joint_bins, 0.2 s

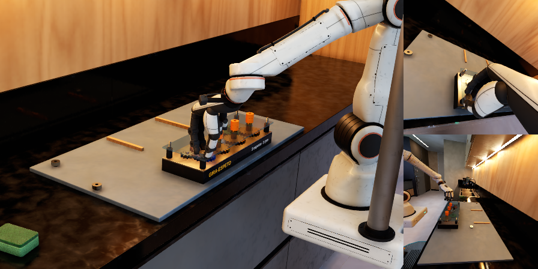R joints -45 -12 134 -66 64 83, 437 191 112, 5 -2 -100, 89 -45 5, 15, tips 21 49 176, 34 85 178, 9 84 178, -14 57 90, -30 56 81. Torso joints 526. Base. Camera -362 1471 736, 50 -79 -36, -83 -55 5

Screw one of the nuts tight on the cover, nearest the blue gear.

123 159 96 127 190 160 0 128 130 127 128 128 128 128 128 128 128 128 125 128 128 127 128 128 128 128
